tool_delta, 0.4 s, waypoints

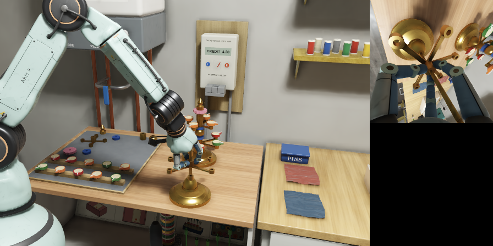R 20 540 1010, 27 87 41, 50 -49 71, 15, tips 0 -17 134, 13 5 149, -15 6 150. Base. Camera 676, 0 38 93, 100 0 0

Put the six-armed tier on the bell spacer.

R500480536499499500485t500502499i490497496m510497496 B500500500
